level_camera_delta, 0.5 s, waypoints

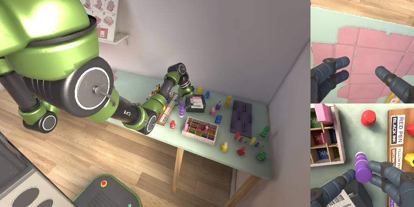R 160 673 721, -5 100 3, -91 -6 42, 17, tips 0 -17 145, 12 17 146, -12 17 146. L -535 598 876, -9 96 27, -94 -17 30, 39, tips 0 29 145, 12 -27 146, -12 -27 146. Base. Camera 792, -1 67 74, 100 1 0

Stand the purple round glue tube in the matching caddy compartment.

R500497500500500500485t500505498i500496499m500495498 L500500500500500500501t500500500i500500500m500500500
